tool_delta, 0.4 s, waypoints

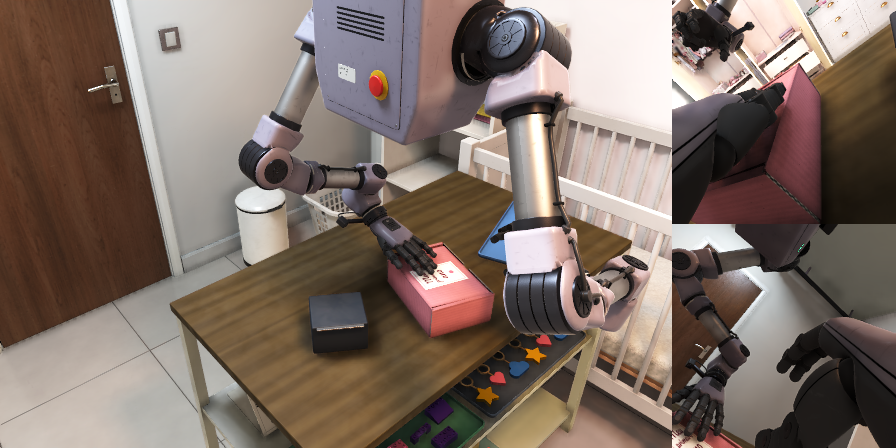R 329 650 933, -48 50 72, -28 -87 42, 59, tips 15 10 124, 24 84 125, 5 85 125, -11 40 66, -27 38 60. L 132 814 1103, 18 95 -25, -63 30 72, 29, tips 55 -104 74, 30 -143 97, 5 -153 102, -20 -142 101, -44 -122 85. Base. Camera 1656, -1 52 85, 100 3 0

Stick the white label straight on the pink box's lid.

R500500500500500500501t500500500i500500500m500500500r500500500l500500500 L501499511500500500500t500500500i500500501m500498499r500497496l499500500 B500500500
